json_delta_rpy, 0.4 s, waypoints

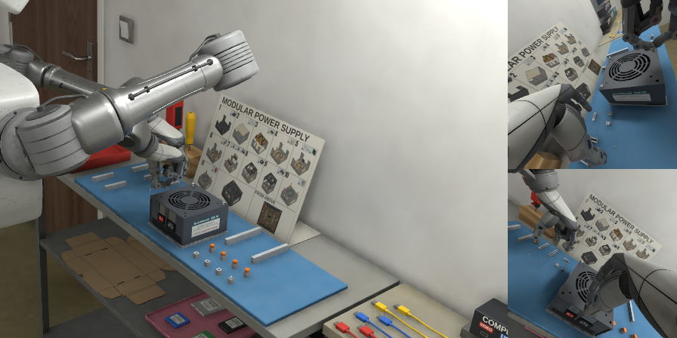R 523 17 148, 11 4 -99, 99 -2 11, 0, tips 18 43 122, 20 60 125, 7 48 68, -11 47 61. L 638 168 108, 0 0 -100, -63 78 0, 54, tips 11 -3 134, 16 -99 135, 7 -47 80, -11 -44 71. Base. Camera -435 -1270 922, 64 65 -41, 74 -67 9

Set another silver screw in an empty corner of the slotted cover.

{"right": {"position": {"x": 2.0, "y": 45.1, "z": -14.2}, "rotation": {"roll": 1.0, "pitch": -1.4, "yaw": 0.2}, "thumb": {"thumb_x": 0.4, "thumb_y": 8.6, "thumb_z": -3.5}, "index": {"index_x": 1.2, "index_y": -9.6, "index_z": -4.9}, "middle": {"middle_x": 0.0, "middle_y": 0.0, "middle_z": -0.2}, "ring": {"ring_x": 0.0, "ring_y": 0.0, "ring_z": -0.1}}, "left": {"position": {"x": -0.2, "y": -0.5, "z": 0.1}, "thumb": {"thumb_x": 0.4, "thumb_y": -0.3, "thumb_z": -0.5}, "index": {"index_x": 0.0, "index_y": -0.2, "index_z": 0.0}, "middle": {"middle_x": 0.0, "middle_y": 0.0, "middle_z": -0.1}, "ring": {"ring_x": 0.0, "ring_y": 0.0, "ring_z": 0.1}}}
